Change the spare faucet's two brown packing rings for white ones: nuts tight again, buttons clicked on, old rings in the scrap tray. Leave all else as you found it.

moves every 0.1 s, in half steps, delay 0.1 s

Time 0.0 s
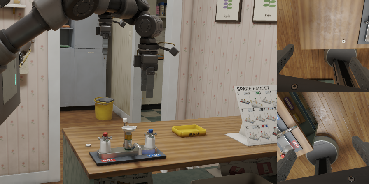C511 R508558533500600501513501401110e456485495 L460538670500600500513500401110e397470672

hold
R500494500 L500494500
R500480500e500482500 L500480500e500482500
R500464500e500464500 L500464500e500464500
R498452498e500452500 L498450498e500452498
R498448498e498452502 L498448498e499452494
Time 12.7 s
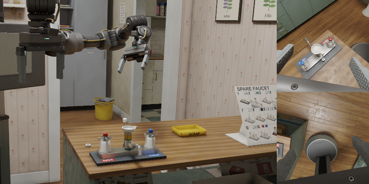C511 R433543492500600501435501424110e371470505 L491553626475567430418524553110e470525721

L436546397503558475500e571500394
L434540408504558471500e561482391
L438534423506556469500e553470394
L446530438508552469500e541458398
L451528452510550466500e532450401
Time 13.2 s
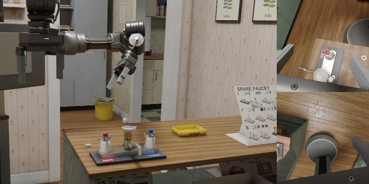C511 R433543492500600501435501424110e371470505 L474565599459577451464536586110e488524693

L461524465512548466500e523440408
L471520478512546466500e511434414
L480518486512542468500e502434421
L489514493512538468500e495434428
L498510498514532470500e492438435
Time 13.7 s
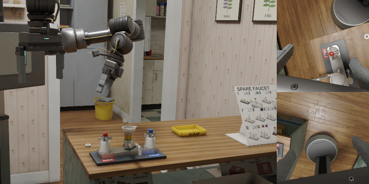C511 R433543492500600501435501424110e371470505 L465572591469592476515530594110e493508669

L504508503513528472500e485436443
L509504507513526474500e484442452
L513500508511524476500e483450458
L513500508512520480500e483458464
L513498508510516483500e482462472
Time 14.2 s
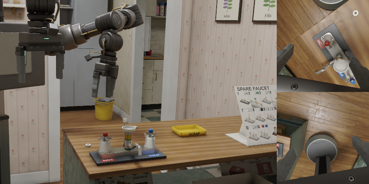C511 R433543492500600501435501424110e371470505 L466574592489599493545511589110e490493655

L511498507506512487500e485470478
L509496505505508491500e490478485
L504498503503504494500e493486489
L502500502501502496500
hold
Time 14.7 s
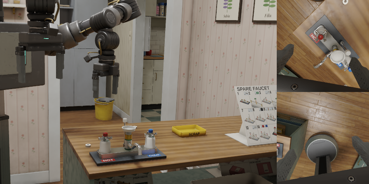C511 R433543492500600501435501424110e371470505 L469573593499600499554501584110e486486649

hold
hold
L500514502500520500460
L500532502502542500460
L500556500502550500460
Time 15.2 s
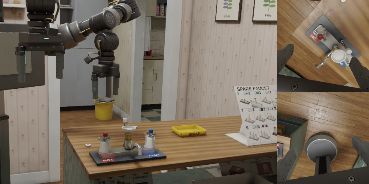C511 R433543492500600501435501424110e371470505 L469576593500600500563500578110e486486649

L500574500500550500460
L500584500500552500460
L500576500498550500460e514546482
L500558502500550500465e508532485
L498540500500548500500e507524491
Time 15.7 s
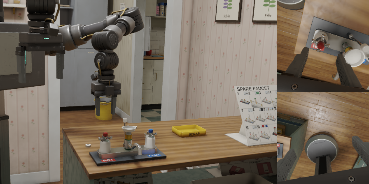C511 R433543492500600501435501424110e371470505 L469595593500600500591500541047e490497644

L498520500500530500500e503514496
Le500500498
hold
hold
hold
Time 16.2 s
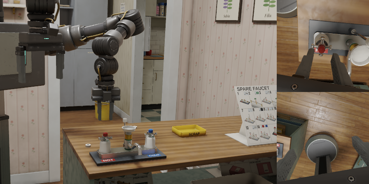C511 R433543492500600501435501424110e371470505 L469598593500600501597500524034e491500642

hold
L501518496498502500500
L503536490
L502554486
L502560484
L503552490
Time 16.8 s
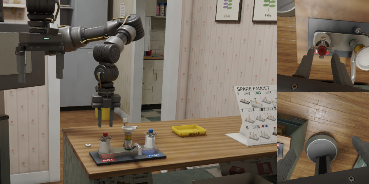C511 R433543492500600501435501424110e371470505 L469607591500600500597500523034e492506640

L501536496
L500518500
L498506500
L498502500
hold
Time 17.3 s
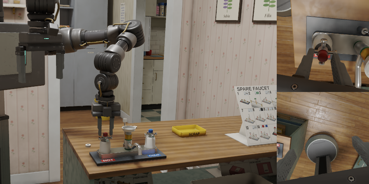C511 R433543492500600501435501424110e371470505 L470614590500600500597500523034e492512637

hold
L500500500500500500475
hold
hold
hold
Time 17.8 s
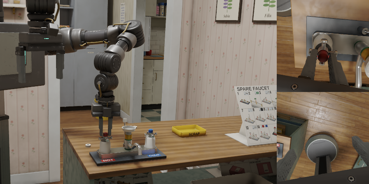C511 R433543492500600501435501424110e371470505 L470614590500600500597500523023e492512637

hold
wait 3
L500480500
L499460504
L495450523
L490464546
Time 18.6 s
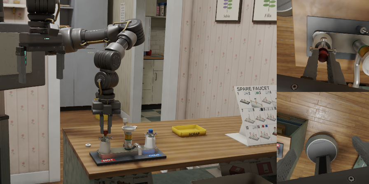C511 R434543491500600501435501424110e371470505 L470610590500600500597500523018e492509638

L484500567
L484538577500500500500e511524551
L484562579
L483572573e513568553
L487580554e509588541
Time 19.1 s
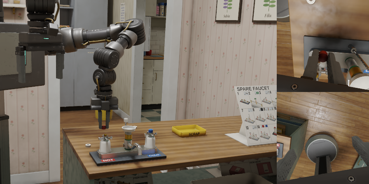C511 R433543492500600501435501424110e371470505 L467611605500600499597500523018e494512651

L493586537e506582528
L495584525
L496572517
L497554508
L498534502
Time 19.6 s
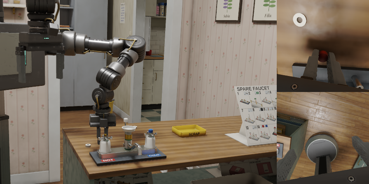C511 R433543492500600501435501424110e371470505 L464634617500600500597500523018e496531657

L498518500
L500508498500500500516
hold
hold
hold
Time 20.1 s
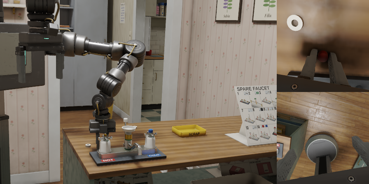C511 R433543492500600501435501424110e371470505 L464639617500600500597500523031e495535657

hold
hold
L500482500500510500500
L500460500500522500514
L499432496500528500500
Re500498500 L501414492500528500500e502430500
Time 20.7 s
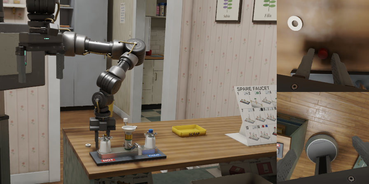C511 R433543492500600501435501424110e371470505 L464635617500600500599500515034e496532658

L504412481500528500500
L506424469500528500500
L512434448502526500500
L517440427502526500500
L519456413500528500500
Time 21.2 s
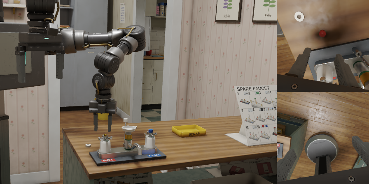C511 R433543492500600501435501424110e371470505 L465615610500600499600500490048e495516655

L517476413500528500500
L513492432500528500500
L510502452500526500500e493494459
L507504477500516500500
L503502492
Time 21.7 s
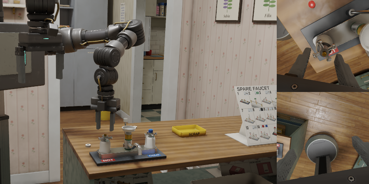C511 R433543491500600501435501424110e371470505 L469609591500600500594500466048e493511640

hold
hold
L498520502
L498540502
L500546502
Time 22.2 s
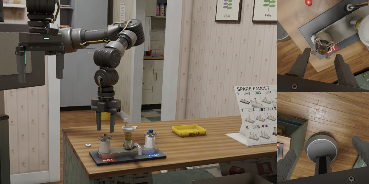C511 R433543492500600501435501424110e371470505 L470610590500600500593500463048e493512638

L502536500
L500522500
L498510500
hold
hold
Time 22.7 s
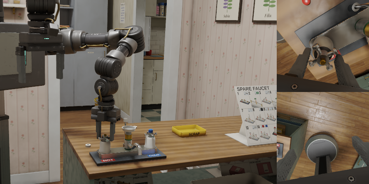C511 R433543492500600501435501424110e371470505 L470618590500600500593500463048e493518637

L500500500500500500477
hold
hold
hold
hold
hold
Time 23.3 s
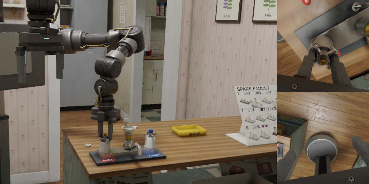C511 R433543492500600501435501424110e371470505 L470619590500600500593500463031e493518637

hold
L500500500500500500492
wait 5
L500478500
L498456502
L495436507
L488432518
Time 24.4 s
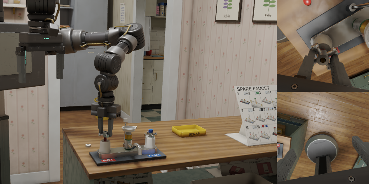C511 R433543491500600501435501424110e371470505 L470613591500600500593500463030e493515638

L479458541500500500500e500468534
L472496562e505492542
L476536578e510524549
L485560585
L499572587
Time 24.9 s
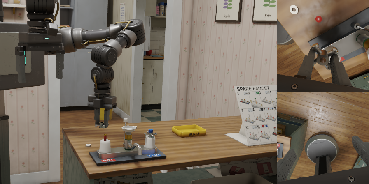C511 R433543492500600501435501424110e371470505 L464610605500600499593500463030e494511647

L512572581
L524572578
L533570570e492564594
L533564556
L527556539
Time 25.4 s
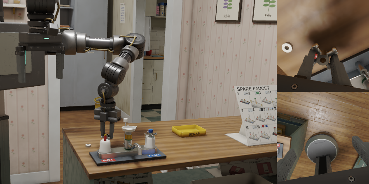C511 R433543492500600501435501424110e371470505 L470629625500600500593500463030e495527669

L516544518
L507532505
L500518500
L498508498500500500518
hold
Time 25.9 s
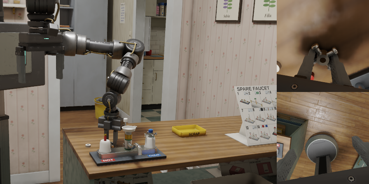C511 R433543491500600501435501424110e371470505 L473639629500600500593500463030e494535675

L500500500
hold
L500500500
hold
hold
L500482500
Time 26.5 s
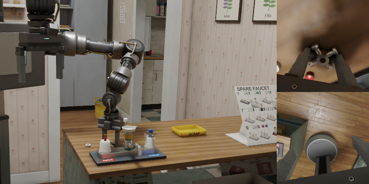C511 R433543492500600501435501424110e371470505 L473639629500600500593500463048e494535675

L500460500500502500512
L499432494500514500500
L497414490500528500500
L498416482500534500500
L498432470502536500500
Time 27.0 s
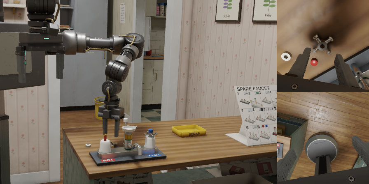C511 R433543492500600501435501424110e371470505 L472624627500600499587500451048e494527677

L497448444502536500500e508458438
L494456418500536500500e509458412
L492458406500536500500
L492460404500536500500
L492474408500534500500
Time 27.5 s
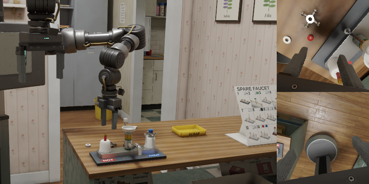C511 R433543492500600501435501424110e371469505 L471611611500600499569499428060e495516661

L493488412500534500500
L495502430500536500500
L496508452500534500500
L497504476500520500500
L499500492
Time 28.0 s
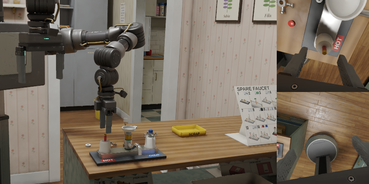C511 R433543491500600501435501424110e371470505 L470609591500600500541500409060e494514641

hold
hold
L500518502
L500538500
L500556500
